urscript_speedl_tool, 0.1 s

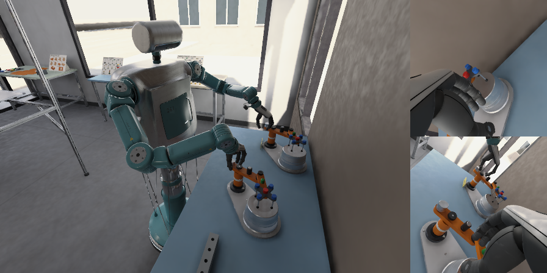R 111 548 654, 1 100 0, 68 -1 73, 38, tips 15 20 125, 21 73 125, 4 73 125. L 339 599 1058, 0 100 0, -93 0 37, 31, tips 15 -24 124, 22 -70 126, 4 -70 125. Base. Camera 852, -1 53 85, 100 3 0

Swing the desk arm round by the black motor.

speedl(in_tool([0.004, -0.020, -0.007, 0.00, 0.00, 0.00]), a=5) # right
rq_move(154) # right
set_thumb([0.000, 0.000, 0.000]) # right
set_index([0.000, 0.000, 0.000]) # right
set_middle([0.000, 0.000, 0.000]) # right
speedl(in_tool([0.000, 0.000, 0.000, 0.00, 0.00, 0.00]), a=5) # left
rq_move(172) # left
set_thumb([0.000, 0.000, 0.000]) # left
set_index([0.000, 0.000, 0.000]) # left
set_middle([0.000, 0.000, 0.000]) # left
set_base([0.000, 0.000, 0.00])
